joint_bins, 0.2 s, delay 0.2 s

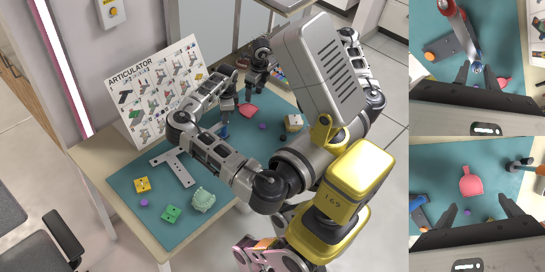R joints 95 47 -100 99 -88 84 42, 462 -214 116, 0 0 -100, 17 -99 0, 94. L joints 94 10 -96 85 94 -85 128, 440 -19 126, 0 0 -100, 80 -60 0, 33. Torso joints 387. Base. Camera -203 657 1138, 48 -43 -77, -67 -74 -1

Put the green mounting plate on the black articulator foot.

128 128 128 128 128 128 128 217 130 128 125 128 131 131 171 0 128 128 128 128
